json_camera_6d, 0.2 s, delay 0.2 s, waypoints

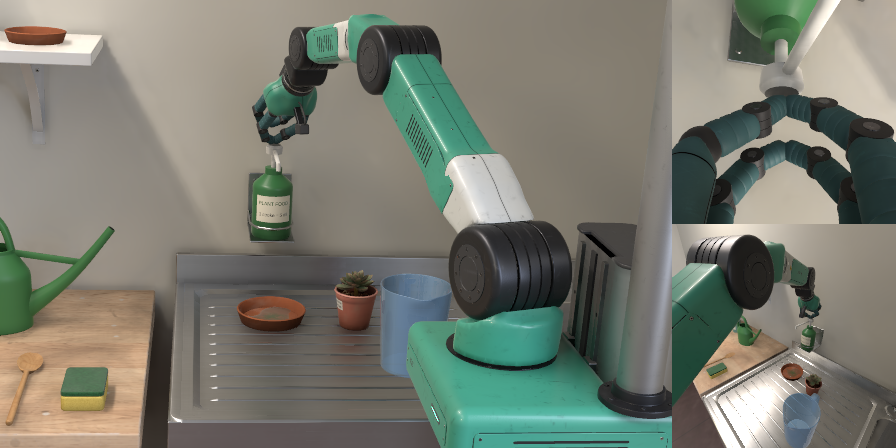R -117 -175 2087, -33 48 81, -91 7 -41, 0, tips 19 -3 146, 18 6 145, -18 5 145, -18 -4 145. Camera 752, 5 -96 -28
{"arm": {"position": [-0.117, -0.175, 2.087], "rotation": [0.256, 0.874, -0.414, -0.909, 0.072, -0.410], "gripper": 0.000, "thumb": [0.019, -0.003, 0.146], "index": [0.018, 0.006, 0.145], "middle": [-0.018, 0.005, 0.145], "ring": [-0.018, -0.004, 0.145]}}

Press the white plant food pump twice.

{"arm": {"position": [-0.118, -0.148, 2.094], "rotation": [0.256, 0.874, -0.414, -0.909, 0.072, -0.410], "gripper": 0.000, "thumb": [0.018, 0.022, 0.129], "index": [0.018, -0.029, 0.121], "middle": [-0.018, -0.029, 0.122], "ring": [-0.018, 0.030, 0.121]}}
